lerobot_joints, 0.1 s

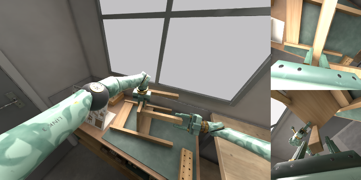R joints 48 55 -79 72 -20 74 -24, 466 -225 263, 22 97 -1, -53 12 -84, 62. L joints 91 -12 -117 31 -94 88 2, 573 -11 271, 2 0 -100, -23 -97 0, 20. Torso joints 453. Base. Head 3 36. Camera 120 5 735, 80 5 -59, 6 -100 0
{"right_j1.pos": 48.0, "right_j2.pos": 55.1, "right_j3.pos": -79.0, "right_j4.pos": 72.1, "right_j5.pos": -19.5, "right_j6.pos": 74.1, "right_j7.pos": -24.5, "right_grip.pos": 56, "left_j1.pos": 91.3, "left_j2.pos": -11.9, "left_j3.pos": -117.4, "left_j4.pos": 31.3, "left_j5.pos": -93.7, "left_j6.pos": 88.2, "left_j7.pos": 1.6, "left_grip.pos": 18, "t1.pos": 452.8, "forward.pos": 0.0, "left.pos": 0.0, "turn_left.pos": 0.0, "pan.pos": 3.4, "tilt.pos": 36.4}

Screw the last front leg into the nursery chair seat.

{"right_j1.pos": 43.5, "right_j2.pos": 54.6, "right_j3.pos": -71.6, "right_j4.pos": 72.6, "right_j5.pos": -24.3, "right_j6.pos": 73.5, "right_j7.pos": -51.0, "right_grip.pos": 56, "left_j1.pos": 91.2, "left_j2.pos": -12.1, "left_j3.pos": -117.5, "left_j4.pos": 30.9, "left_j5.pos": -93.8, "left_j6.pos": 88.2, "left_j7.pos": 1.3, "left_grip.pos": 0, "t1.pos": 452.7, "forward.pos": 0.0, "left.pos": 0.0, "turn_left.pos": 0.0, "pan.pos": 3.4, "tilt.pos": 36.4}
